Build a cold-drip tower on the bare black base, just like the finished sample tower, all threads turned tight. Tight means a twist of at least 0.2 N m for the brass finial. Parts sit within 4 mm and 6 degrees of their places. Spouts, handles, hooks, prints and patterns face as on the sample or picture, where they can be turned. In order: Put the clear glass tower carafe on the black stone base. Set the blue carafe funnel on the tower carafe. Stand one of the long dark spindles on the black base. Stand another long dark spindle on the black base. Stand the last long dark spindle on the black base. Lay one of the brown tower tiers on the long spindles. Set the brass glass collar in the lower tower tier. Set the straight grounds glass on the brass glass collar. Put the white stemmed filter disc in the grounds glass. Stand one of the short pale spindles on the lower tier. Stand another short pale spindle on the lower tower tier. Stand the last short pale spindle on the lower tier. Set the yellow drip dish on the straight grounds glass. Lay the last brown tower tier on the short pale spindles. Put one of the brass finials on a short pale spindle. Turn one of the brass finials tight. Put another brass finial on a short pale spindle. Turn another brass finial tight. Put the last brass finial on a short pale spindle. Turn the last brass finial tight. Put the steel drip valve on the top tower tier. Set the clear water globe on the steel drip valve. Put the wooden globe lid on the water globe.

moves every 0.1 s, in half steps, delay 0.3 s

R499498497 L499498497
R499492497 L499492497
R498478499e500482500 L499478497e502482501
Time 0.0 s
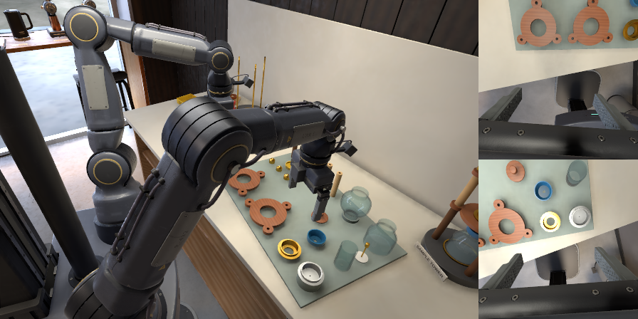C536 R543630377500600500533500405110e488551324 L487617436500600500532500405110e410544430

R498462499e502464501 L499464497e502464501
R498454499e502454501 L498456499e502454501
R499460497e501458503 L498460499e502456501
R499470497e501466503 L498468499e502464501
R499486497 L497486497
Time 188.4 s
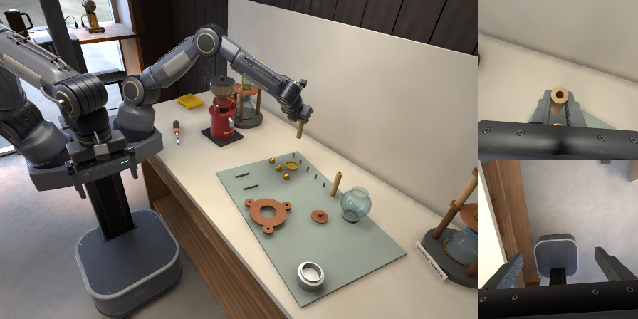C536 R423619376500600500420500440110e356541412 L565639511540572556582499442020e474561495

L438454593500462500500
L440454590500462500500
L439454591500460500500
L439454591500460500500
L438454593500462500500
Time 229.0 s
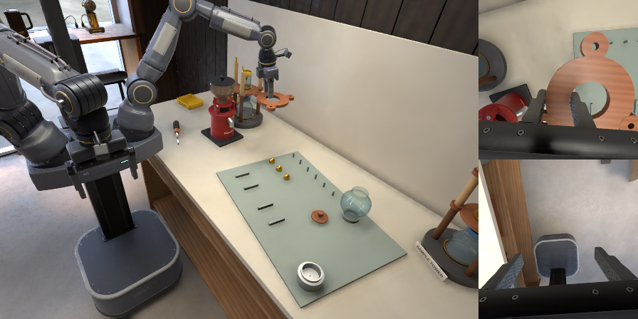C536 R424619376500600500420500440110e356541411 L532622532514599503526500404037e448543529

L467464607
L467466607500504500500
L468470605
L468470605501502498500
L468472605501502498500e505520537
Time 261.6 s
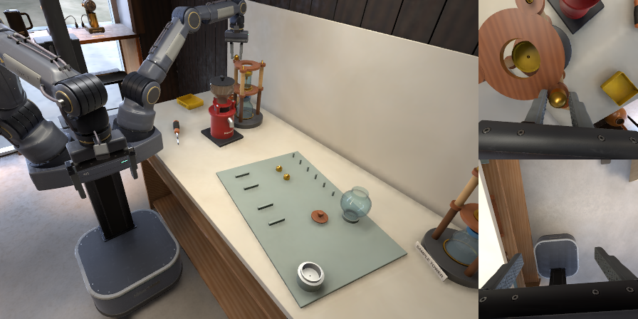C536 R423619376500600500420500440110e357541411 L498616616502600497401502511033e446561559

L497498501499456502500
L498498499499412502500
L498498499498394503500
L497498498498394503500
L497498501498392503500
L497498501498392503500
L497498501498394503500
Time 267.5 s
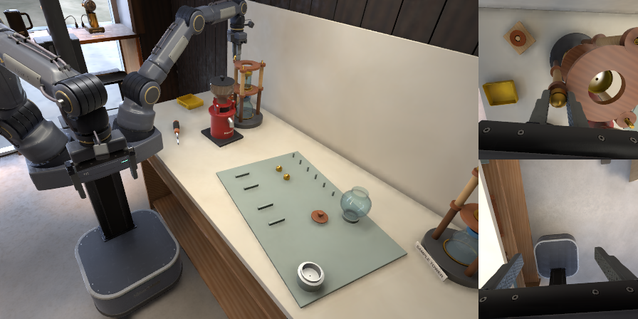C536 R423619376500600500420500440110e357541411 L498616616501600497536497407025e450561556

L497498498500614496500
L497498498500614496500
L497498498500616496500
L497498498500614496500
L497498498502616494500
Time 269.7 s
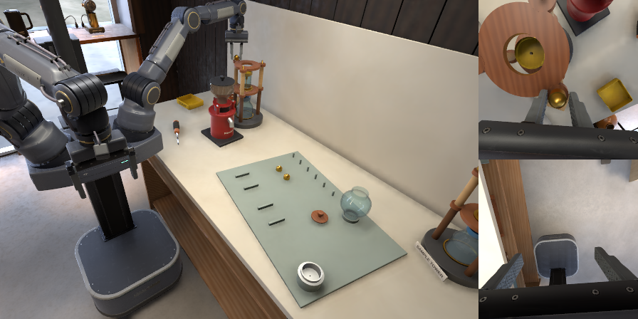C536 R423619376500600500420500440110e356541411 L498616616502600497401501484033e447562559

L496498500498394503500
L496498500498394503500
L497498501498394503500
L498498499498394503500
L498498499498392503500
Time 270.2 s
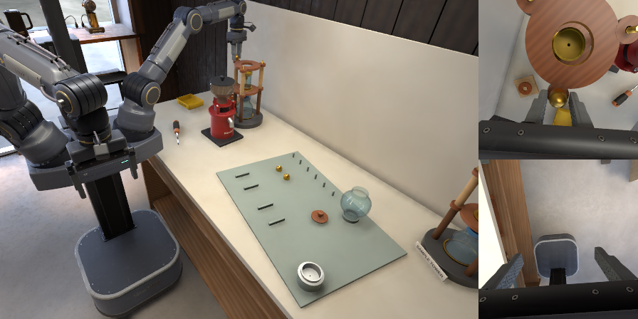C536 R423619376500600500420500440110e356541411 L498616616502600496458498409033e448561557

L497498501498390503500
L496498500498392503500
L496500500497390505500
L497498501498394503500
L497498501498392503500
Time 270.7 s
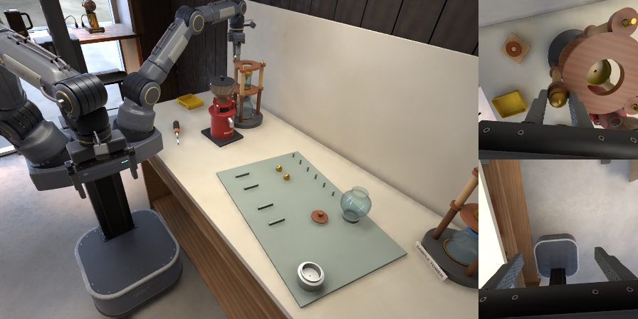C536 R423619376500600500420500440110e356541411 L498616616502600497552496415033e451561555

L498498499498394503500e503500499
L497498501498392503500
L497498501498392503500
L496498500498392503500
L496498500498394503500
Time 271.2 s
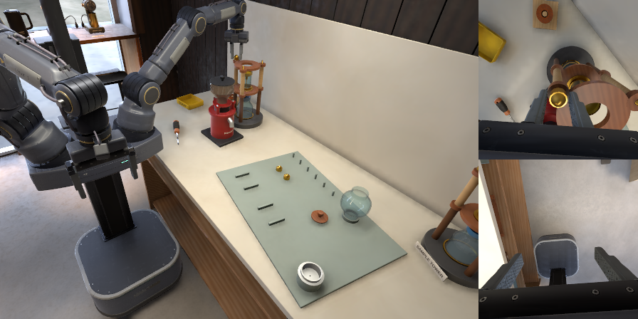C536 R423619376500600500420500440110e356541411 L499616616502600497600498496033e452561554

L497498501498394503500
L497500501498392503500
L498500499498394503500
L498498499498398503500
L497498501499434502500
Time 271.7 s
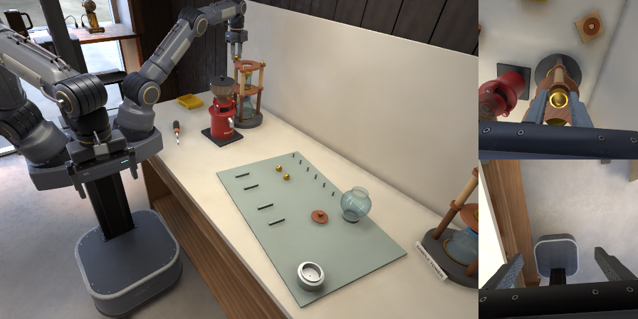C536 R423619376500600500420500440110e357541411 L498616616502600497559502581033e454562553

L497498501500474500500
hold
L496498500500500500467
hold
hold
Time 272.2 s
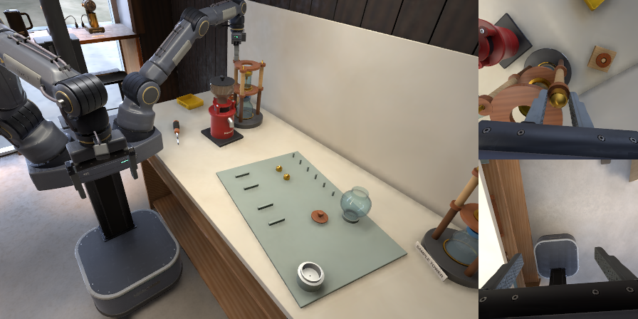C536 R423619376500600500420500440110e356541411 L498616616502600497504503600033e455562552

L497498501
hold
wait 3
L498498499501546498500
L498498499502590497500
L498498499500608496500
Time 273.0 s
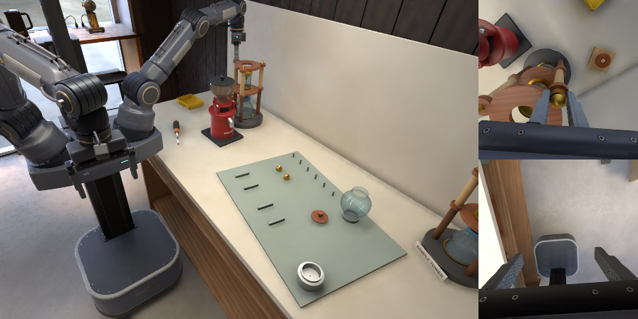C536 R423619376500600500420500440110e356541411 L498616616502600497504503600025e455562552

L498498499500608496500
L497498498500612496500
L497498498500612496500
L497498498502610494500
L497498498502610494500
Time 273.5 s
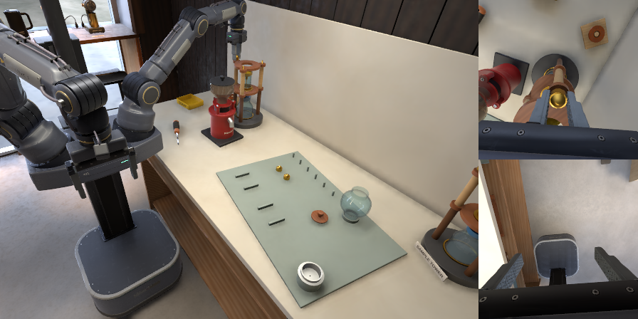C536 R423619376500600500420500440110e357541411 L498616617502600497575501566025e454562553

L497498498502608494500
L497498498502608494500
L497498498502612494500e486498510
L497498498502610494500
L497498498500608496500
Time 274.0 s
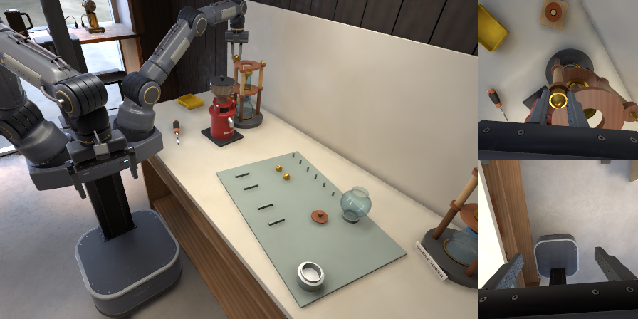C536 R424619376500600500420500440110e356541411 L498616617501600497596498472025e452561555

L497498498500610496500
L497498498500608496500
L497498498500608496500
L497498498499608494500
L497498498499610494500
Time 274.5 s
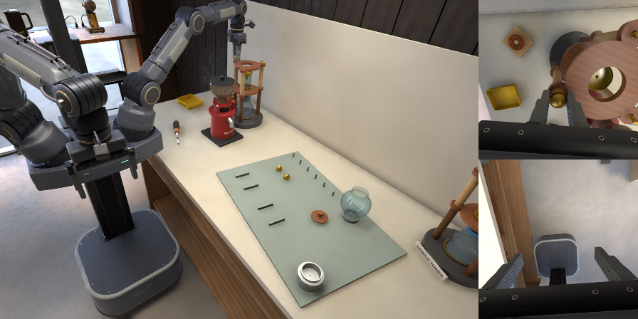C536 R423619376500600500420500440110e356541411 L499616616501600498528497404025e450561556

L496498500500610496500
L496498500500610496500
L496498500502610497500
L496498500502610497500
L497498498502612494500
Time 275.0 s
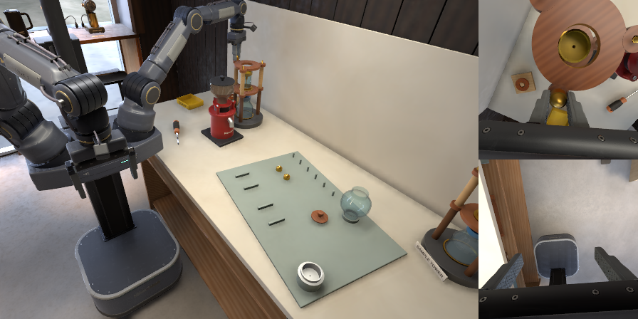C536 R423619376500600500420500440110e356541411 L498616616502600497435499424025e448561558

L497498498500606496500
L497498501502568497500
hold
L497500501
hold
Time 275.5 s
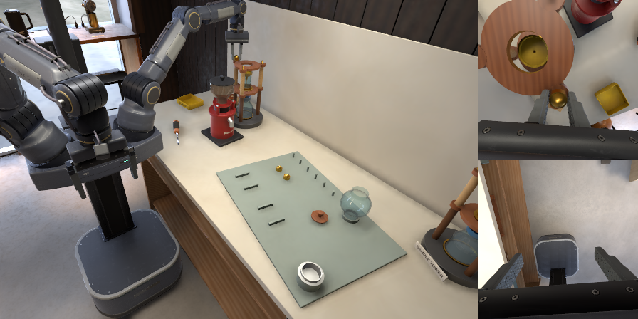C536 R423619376500600500420500440110e356541411 L498616616502600496400502507026e446561559

hold
L497500501501538498500
L497500501501572498500
L497498501499554497500
L497498501499522497500
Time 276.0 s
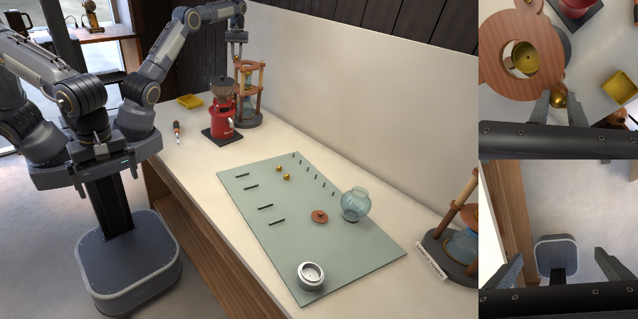C536 R423619376500600500420500440110e356541411 L498616616502600497403502523025e446561559

hold
hold
L497498501499502497510
L497498501499502497506
hold
hold
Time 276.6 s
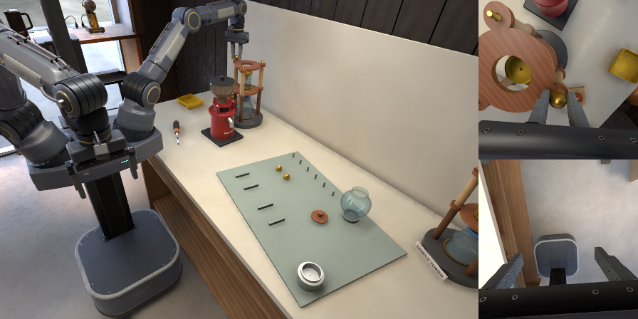C536 R424619376500600500420500440110e356541411 L498616616501600497411503545026e446562560

hold
hold
L498482496
L499450494500496500500
L505436477500488500500
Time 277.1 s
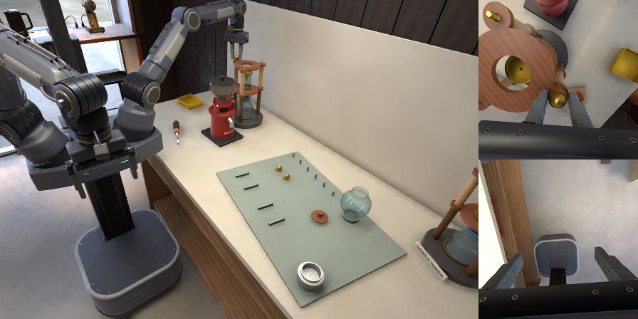C536 R423619376500600500420500440110e356541411 L498616616502600496411503546032e446562560

L516446449500474500500
L525468424500464500500e492454457
L530490412499460502500e491452451
L532504409499460502500e494458451
L533512407500460500500
